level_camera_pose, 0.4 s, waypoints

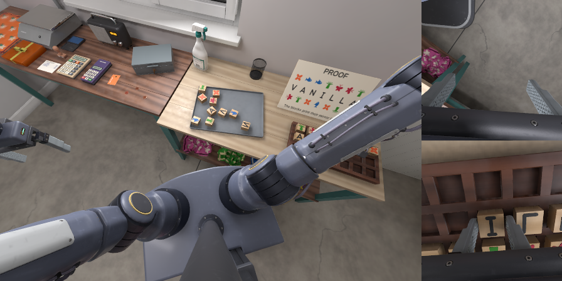R 581 669 259, 0 100 0, -93 0 37, 42. L -478 415 146, 0 100 0, -97 0 -25, 110. Base. Head -14 66. Camera 709, 0 91 41, 100 0 0
R645667315500600500407500537042 L380604287500600500403500475110 B500500500 E500500

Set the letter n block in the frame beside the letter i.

R640658316500600500407500537049 L381604287
